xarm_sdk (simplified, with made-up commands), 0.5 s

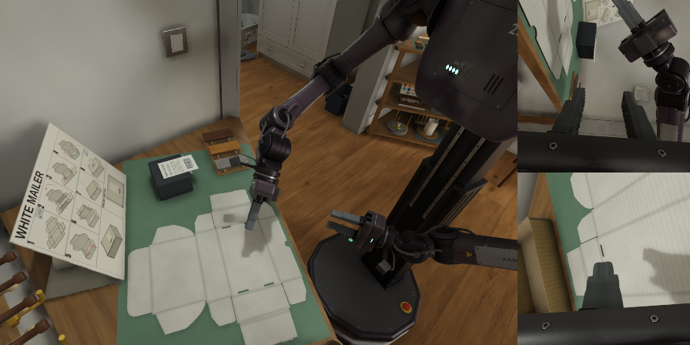R 577 -91 909, 53 46 -72, -28 -70 -65, 0. L 356 -21 892, 66 -75 0, 0 0 100, 40. Base. Camera 790 290 1529, -36 -61 -70, -89 46 6
right.set_servo_cartesian([576.9, -90.5, 909.2, -137.7, -13.9, -34.3])
right.set_gripper_position(0)
left.set_servo_cartesian([355.5, -20.8, 892.2, 90.2, 0.1, 41.2])
left.set_gripper_position(313)
base.move(0.0, 0.0, 0.0)

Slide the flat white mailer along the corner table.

right.set_servo_cartesian([576.9, -90.6, 879.4, -137.7, -14.0, -34.3])
right.set_gripper_position(10)
left.set_servo_cartesian([355.2, -20.6, 862.2, 90.1, 0.1, 41.2])
base.move(0.0, -0.1, 0.0)
